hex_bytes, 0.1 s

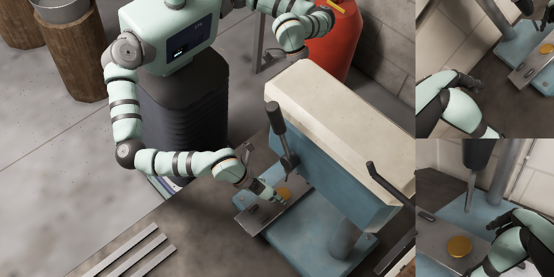R 146 1191 598, 38 87 33, 65 0 -76, 57, tips 13 -8 104, 12 87 105, 5 37 62. L 242 1056 848, 0 100 0, -64 0 77, 81, tips 13 10 103, 18 -89 104, 3 -90 105. Camera 1292, -3 83 55, 100 3 0

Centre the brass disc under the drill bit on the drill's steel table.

7A77A774E8008008003FA8008008008008008008008008008068027FE800800800000800800800800800800800800800
